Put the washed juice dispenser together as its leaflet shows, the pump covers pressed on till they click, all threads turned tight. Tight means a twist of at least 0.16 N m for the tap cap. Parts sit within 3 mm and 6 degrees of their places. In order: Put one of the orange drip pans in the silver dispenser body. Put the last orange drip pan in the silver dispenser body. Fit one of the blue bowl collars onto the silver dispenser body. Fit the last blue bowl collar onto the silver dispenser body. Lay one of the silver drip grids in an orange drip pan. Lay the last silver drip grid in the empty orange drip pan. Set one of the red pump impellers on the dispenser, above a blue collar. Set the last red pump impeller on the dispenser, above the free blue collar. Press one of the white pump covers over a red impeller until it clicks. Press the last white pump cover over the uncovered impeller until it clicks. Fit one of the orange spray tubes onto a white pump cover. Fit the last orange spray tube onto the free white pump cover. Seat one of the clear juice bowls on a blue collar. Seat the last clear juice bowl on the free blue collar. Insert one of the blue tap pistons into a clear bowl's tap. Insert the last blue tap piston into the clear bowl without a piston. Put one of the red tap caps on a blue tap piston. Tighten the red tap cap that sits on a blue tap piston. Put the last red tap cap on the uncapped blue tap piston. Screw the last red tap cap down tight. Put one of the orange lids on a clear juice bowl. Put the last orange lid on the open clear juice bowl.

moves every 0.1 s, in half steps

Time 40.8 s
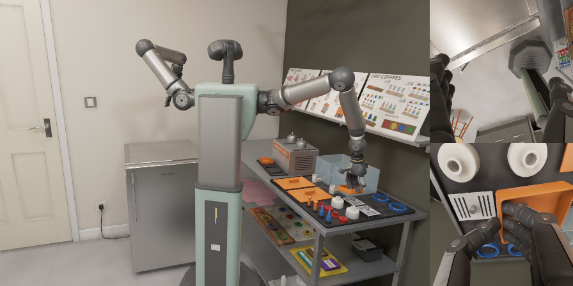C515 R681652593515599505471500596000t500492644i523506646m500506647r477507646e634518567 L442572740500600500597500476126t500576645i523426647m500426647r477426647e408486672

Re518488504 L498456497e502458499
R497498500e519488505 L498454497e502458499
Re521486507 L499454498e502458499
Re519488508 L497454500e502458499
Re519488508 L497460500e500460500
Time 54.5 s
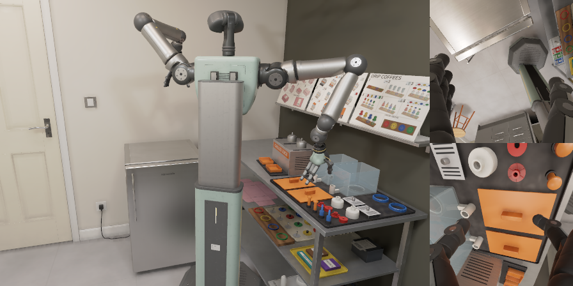C515 R639640606522595520409527469085t500447645i523601630m500550646r477600632e659504596 L442540740500600500597500476126t500576645i523426647m500426647r477426647e408453672

R533488425491464489500e503498510
R538490426491464489500e506502513
R549494433491466489500e506506513
R556500442491466489500e506508513
R565506453493464491500e503508508
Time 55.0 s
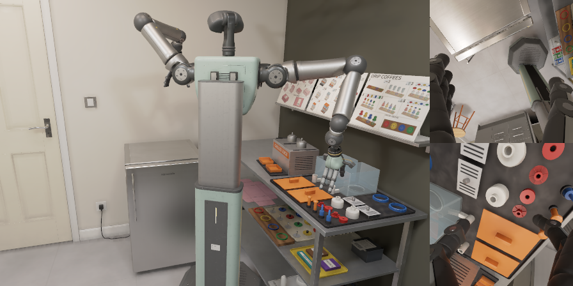C515 R654638587524595520431532435085t500447645i523601630m500550646r477599632e660505600 L442540740500600500597500476126t500576645i523426647m500426647r477426647e408454672

R572514471493466491500e502506503
R574520487490466490500e501502502
R574524503488466489500
R574524516488464489500
R570526524490466490500
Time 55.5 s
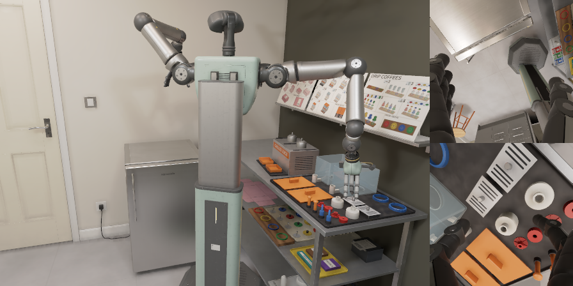C515 R674644587526594520459530414085t500447645i523601630m500550646r477599632e661507600 L442540740500600500597500476126t500576645i523426647m500426647r477426647e408454672

R568528531490466490500
R566530535491466489500
R561530536490466490500
R563530537488464489500
R563528537488464489500
